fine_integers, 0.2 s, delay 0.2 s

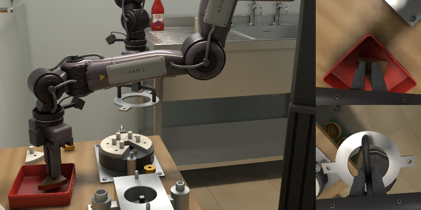R 408 2 140, 0 0 -100, 0 -100 0, 11. L 446 403 42, 0 0 -100, -92 38 0, 10. Base. Camera -77 1098 490, 33 -89 -32, -94 -35 0
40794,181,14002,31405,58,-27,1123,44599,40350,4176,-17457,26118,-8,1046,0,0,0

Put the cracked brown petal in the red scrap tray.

40813,183,14119,31408,56,-25,0,44551,40269,3184,-17465,26129,-12,3446,1,-3,-1
